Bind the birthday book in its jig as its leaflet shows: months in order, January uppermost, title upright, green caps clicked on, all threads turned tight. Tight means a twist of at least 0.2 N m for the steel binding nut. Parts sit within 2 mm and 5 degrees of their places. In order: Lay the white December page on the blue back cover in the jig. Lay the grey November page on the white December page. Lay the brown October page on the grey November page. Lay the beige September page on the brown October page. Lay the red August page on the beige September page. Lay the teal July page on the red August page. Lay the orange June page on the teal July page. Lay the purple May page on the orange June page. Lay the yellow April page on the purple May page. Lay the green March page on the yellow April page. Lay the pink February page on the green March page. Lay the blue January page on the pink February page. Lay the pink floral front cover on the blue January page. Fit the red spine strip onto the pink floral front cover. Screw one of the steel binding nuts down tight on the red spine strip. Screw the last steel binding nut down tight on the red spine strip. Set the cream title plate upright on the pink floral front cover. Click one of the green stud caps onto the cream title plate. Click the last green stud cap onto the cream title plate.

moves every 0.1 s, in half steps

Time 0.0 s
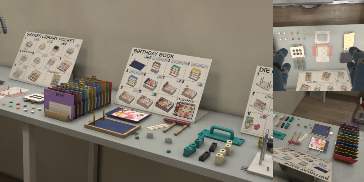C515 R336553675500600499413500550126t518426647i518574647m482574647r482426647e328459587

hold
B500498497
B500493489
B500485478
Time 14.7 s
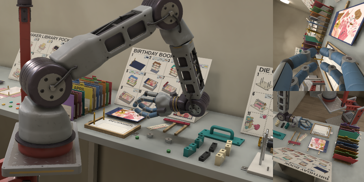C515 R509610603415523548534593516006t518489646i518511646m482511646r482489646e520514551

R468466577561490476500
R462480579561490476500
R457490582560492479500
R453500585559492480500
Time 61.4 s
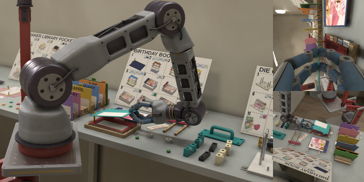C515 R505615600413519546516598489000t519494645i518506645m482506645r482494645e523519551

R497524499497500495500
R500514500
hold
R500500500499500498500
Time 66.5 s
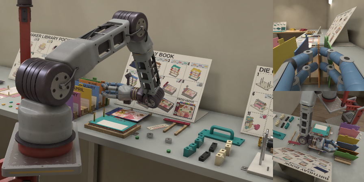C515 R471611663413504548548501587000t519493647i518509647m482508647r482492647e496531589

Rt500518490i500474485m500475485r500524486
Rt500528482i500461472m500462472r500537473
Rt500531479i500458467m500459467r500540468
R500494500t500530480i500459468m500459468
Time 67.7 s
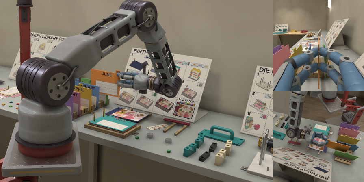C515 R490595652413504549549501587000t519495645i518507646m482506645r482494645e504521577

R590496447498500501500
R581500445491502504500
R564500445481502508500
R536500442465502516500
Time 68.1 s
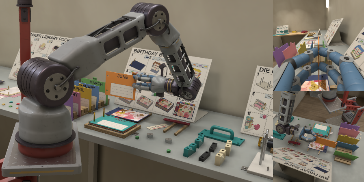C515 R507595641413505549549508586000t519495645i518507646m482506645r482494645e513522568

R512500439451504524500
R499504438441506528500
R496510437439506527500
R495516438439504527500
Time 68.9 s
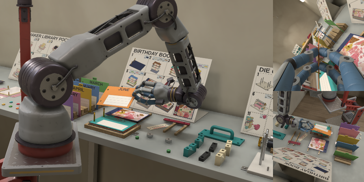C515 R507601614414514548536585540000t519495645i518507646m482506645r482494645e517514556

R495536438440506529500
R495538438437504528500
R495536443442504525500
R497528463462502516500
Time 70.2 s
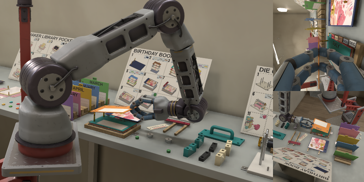C515 R505611600412517545514599491000t519495645i518507646m482506645r482494645e522518551

R499508498
R497508499
R498506501
R499504503
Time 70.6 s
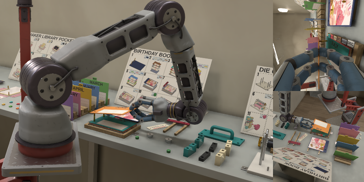C515 R505613599412517545515599492000t519495645i518507646m482506645r482494645e523519551

R498504501
R497504499
hold
R499502498
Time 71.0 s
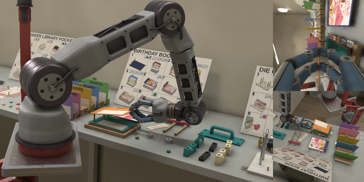C515 R505614600412517545515599492000t519495645i518507646m482506645r482494645e523519551

R501504497
R502506499
R501512502499500498500
R500518500498500497500
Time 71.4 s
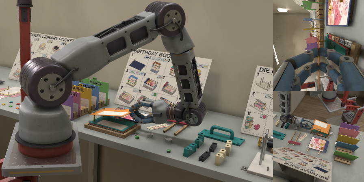C515 R505615599412517545515599492000t519495645i518507646m482506645r482494645e523520551

R499522498497500495500
R497522499497500495500
R498514501
hold
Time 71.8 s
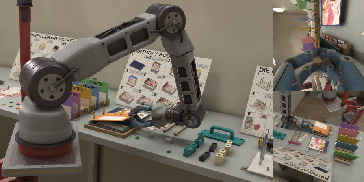C515 R505619599413520545518598490000t519495645i518507646m482506645r482494645e524522552

hold
hold
Rt500515492i500476486m500477487r500522487
Rt501500500i500499500m500499500r500501500
Rt500499500i500501500m500501500r500499500
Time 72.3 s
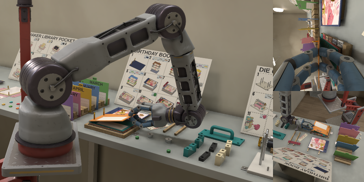C515 R505619599413521545518598490000t519493646i518508646m482507646r482493646e524522552

hold
Rt500500499i500500499m500500499r500500499
Rt500500499i500500499m500500499
Rt500499499i500501499m500501499r500499499
Ri500501500
R513500491r500499500
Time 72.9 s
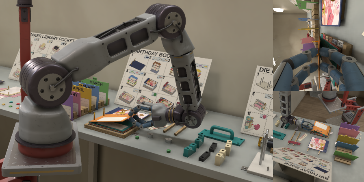C515 R505619599413521545518598490003t519491645i518510646m482510645r482491645e524522552

R534498475
R541490468
R533476473
R508464487513498494500t500498501m500501501r500499501
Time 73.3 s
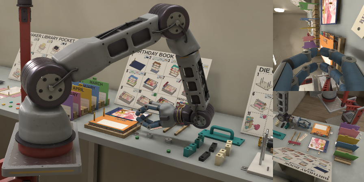C515 R512616594413521545518598491003t519491645i518510646m482510645r482491645e526521547

R475454495538496484500i500501500r500498501
R450452500554494476500t500498501i500501501m500502501
R438454501560492474500t500498501
R433462504560492474500
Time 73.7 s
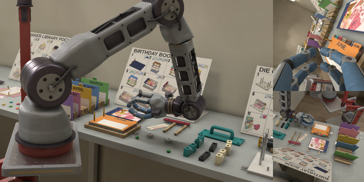C515 R501606594414517548534590529007t519489646i518511647m482511646r482489646e521511546

R430470507560492474500
R425480510558492475500
R419490512558492475500
R414500515560492474500
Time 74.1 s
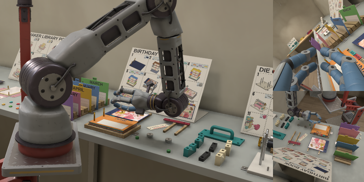C515 R485602596414512550546561564007t519488647i518511647m482512646r482489646e515505549

R410506517560492474500
R407512519558492475500
R406516522556492476500
R410522524552494477500
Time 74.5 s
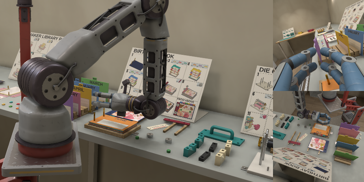C515 R467604600413507550550526583007t519488647i518511647m482512646r482489646e510507560

R415528531544494480500
R436524526530496487500
R468514514514498495500
hold
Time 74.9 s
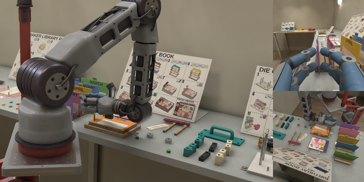C515 R454609605413504548549501587007t519488647i518511647m482512646r482489646e504512570

hold
hold
R463508517
R431514534502500499500
R435512532
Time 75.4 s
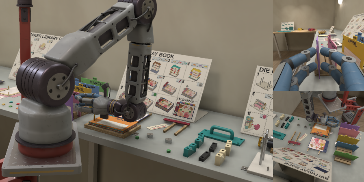C515 R447610609413504548548501588007t519488647i518511647m482512646r482489646e500514576

R463504520
R485500510500502500500
R495500503
hold
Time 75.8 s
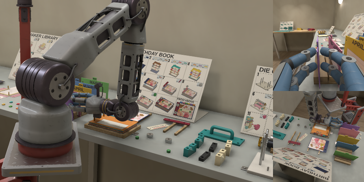C515 R442611611413504549549500587007t519488647i518511647m482512646r482489646e496514579

hold
hold
R501500502t500504500i500496500m500498501r500503501
R501498502t500505500i500495500m500496501r500504501
R501492502t500505500i500494500r500505500
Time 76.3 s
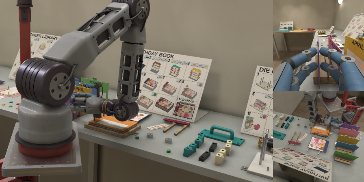C515 R442611611413504549549500587004t519490647i518510647m482511647r482490647e496514579

R504484499t500505500i500495500m500494500r500505500
R514466493t500507497i500490495m500490495r500510495
R528448484t500518489i500473483m500474484r500527484
R549440472t500528480i500459468m500461470r500539469
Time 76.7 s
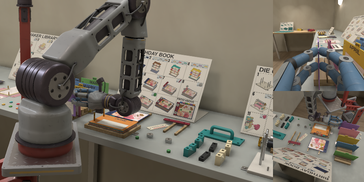C515 R445604610413504549549500587000t519494647i518507647m482507646r482494646e496508574

R569444463t500530479i500458466m500459468r500541467
R583458456
R588474452m500460469r500540469
R592490450
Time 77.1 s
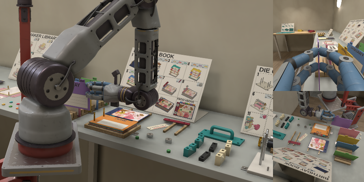C515 R459595602413505549549500587000t519495646i518506646m482506646r482495645e503500559

R592498450498500501500
R586500456491500504500
R575500468482500510500
R559500487465502516500
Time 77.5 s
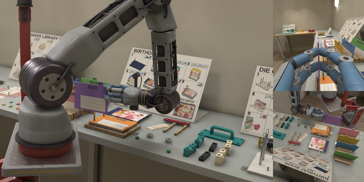C515 R480595592413505549549508587000t519495646i518506646m482506646r482495645e512501548

R546502503449504525500
R539504512441506528500
R539510515439506527500
R536514514439506527500
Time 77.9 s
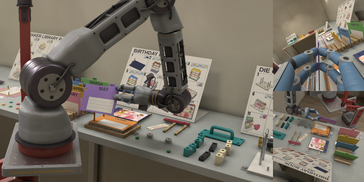C515 R488595593413508549548544576000t519495646i518506646m482506646r482495645e514502546

R536520514439508527500
R537526516439508527500
R537530516437508528500
R537534516438506530500
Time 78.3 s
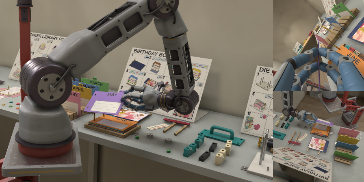C515 R497601596413514548536585540000t519495646i518506646m482506646r482495645e517507548

R536534514440506529500
R536538514439506527500
R533536514442506525500
R523528509462504516500
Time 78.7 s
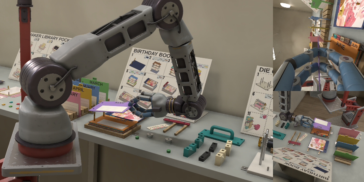C515 R504608599412517545520598502000t519495646i518506646m482506646r482495645e521515550

R507518503
R500508500498502501500
hold
hold
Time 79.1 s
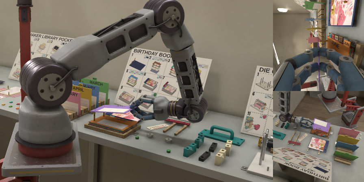C515 R506611600412517544515599491000t519495646i518506646m482506646r482495645e522517551

hold
R498502501499504498500
R497506499497506499500
R497506499
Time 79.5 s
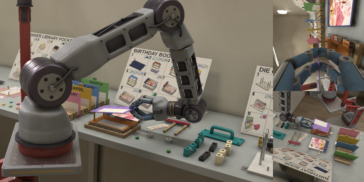C515 R505612600413518547515598490000t519495646i518506646m482506646r482495645e522517550

R498508501500502500500i500458466r500539470
R499506503
R499504503
R498504501
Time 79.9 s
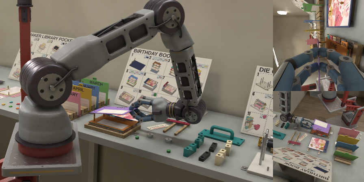C515 R505613600414518547515598490000t519495646i518506646m482506646r482495646e523518551

R497504499
hold
R499502498
R502504499
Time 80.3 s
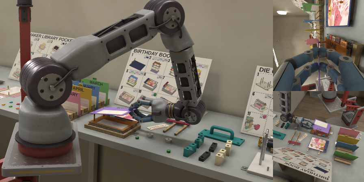C515 R505614600414518547515598490000t519495646i518506646m482506646r482495646e523518551

R502506499
R500512500499500498500
R500518500498500497500
R500520500498500497500
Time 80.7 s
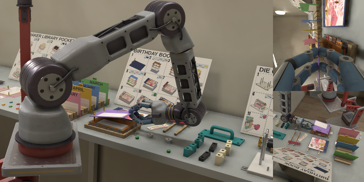C515 R505617600414520547516598489000t519495646i518506646m482506646r482495646e523519551

R497520499498500497500
R497514499
R500504500
hold
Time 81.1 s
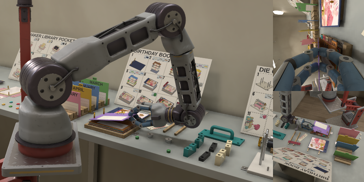C515 R505619600414521547518598488000t519495646i518506646m482506646r482495646e524521551

hold
Rt500523486i500465476m500468479r500531480
Rt500508496i500487494m500488495r500512495
Rt500499500i500500501m500500501r500500501
Ri500501500m500501500r500500499
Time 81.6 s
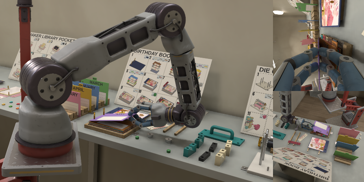C515 R505619600414521547518598488000t519492646i518508647m482508647r482493647e524520551

Rt500500499r500500499
Rt500500499i500500499m500500499r500500499
Rt500499499i500502499m500501499r500498499
hold
Rt500499499m500501499
Rt500499500
R503500498t500500501
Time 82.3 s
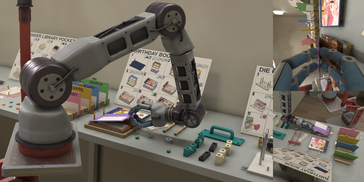C515 R505619600414521547518598488004t519490645i518510646m482510646r482491645e524520551

R522498483
R539496469t500501500
R539484469
R525472483503500498500t500499500m500500501r500499501
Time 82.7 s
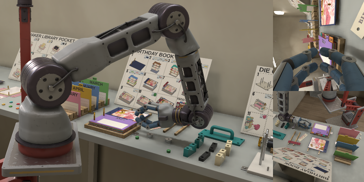C515 R511617595414521547517598488003t519491646i518510646m482510645r482490645e526521547

R500460507524496489500t500498501i500501501m500501501
R477454530546492479500t500498501r500498501
R463454542557492474500
R461460546561492473500t500499500
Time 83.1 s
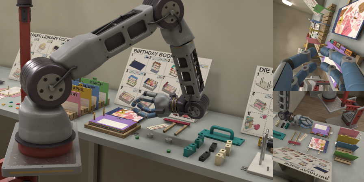C515 R508608599415519549530594516006t519489646i518511647m482511646r482489646e521514548

R458468548561492473500
R451478550560492474500
R445486554560492474500
R440496557560492474500
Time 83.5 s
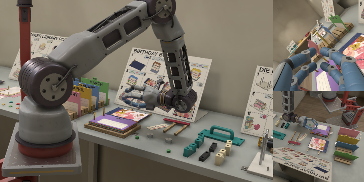C515 R496603612415513551546566560007t519489646i518512647m482511646r482489646e515511555

R437504560560492474500
R433510562560492474500
R430514564558492475500
R429518560554492476500
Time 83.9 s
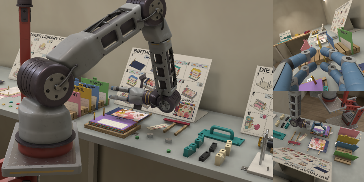C515 R481605625414507550550526583007t519489646i518512647m482511646r482489646e509514567

R429524555548494478500
R430528547539496483500
R454520529522498490500
hold
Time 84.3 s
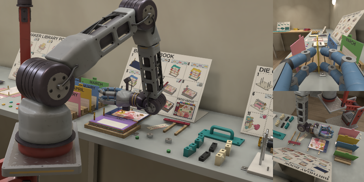C515 R470609633413505549549500587007t519489646i518512647m482511646r482489646e502519577

R500500500
hold
R494502502
R463506517
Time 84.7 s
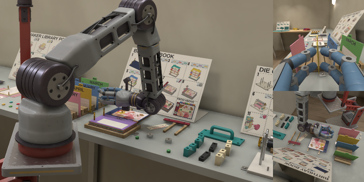C515 R469609634413505549549500587007t519489646i518512647m482511646r482489646e502519577

R433512533501498502500
R438510533
R462506523
R485500510
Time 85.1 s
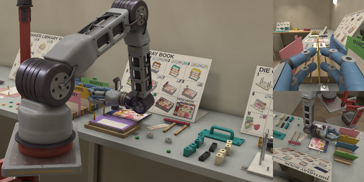C515 R458611640413504548548500588007t519489646i518512647m482511646r482489646e495520584

R495500503
hold
hold
hold
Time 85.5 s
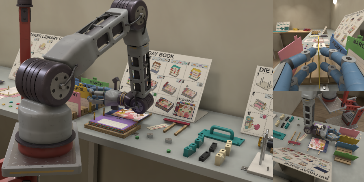C515 R458611640413504548549500587007t519489646i518512647m482511646r482489646e495520584

Rt500503500i500496499m500497500r500503500
R501500502t500504500i500494499m500496500r500505500
Rt500504500i500495500m500495500
Rt500505500i500495500m500495500r500505500
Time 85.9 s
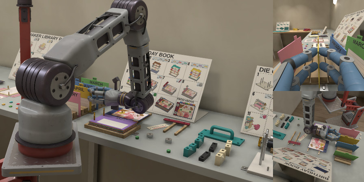C515 R458611640413504548549500587000t519492647i518508647m482508647r482492647e495520584

R500498500t500506497i500492496m500492496r500508496
R502490499t500517490i500475485m500475485r500525485
R508474494t500527481i500461470m500462471r500538471
R519454489t500529480i500459467m500460468r500541468
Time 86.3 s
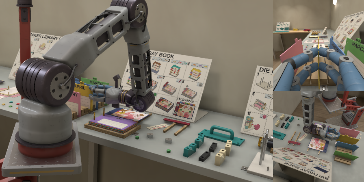C515 R459607639413504549549500587000t519494645i518506646m482506645r482494645e494518583

R540444480r500540469
R559442470i500460468
R576450459m500461470
R584466453
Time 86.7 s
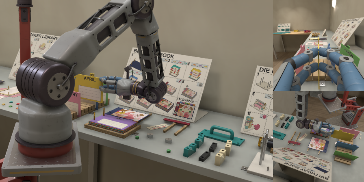C515 R472596632413504549549500587000t519495645i518506645m482506645r482494645e499509573

R590482451
R593492449
R589498450495500503500
R577500453487500506500
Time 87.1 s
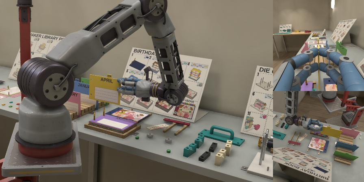C515 R491595621413504549549504587000t519495645i518506645m482506645r482494645e509510563

R557500459472502512500
R537500465456504520500
R521502471445506525500
R514508471440506526500
